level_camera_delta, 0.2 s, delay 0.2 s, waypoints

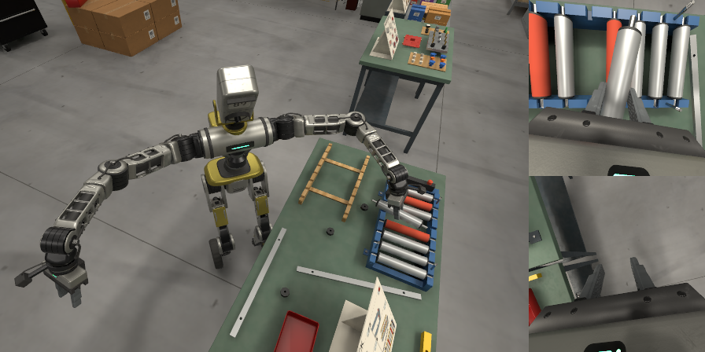R -524 837 290, -17 93 -32, -88 0 48, 47. L 589 1007 707, 30 93 -22, -58 0 -81, 37. Base. Camera 1155, 2 74 67, 100 -2 0

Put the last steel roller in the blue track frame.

R499500501500500501499 L576518527500488500490 B500500500
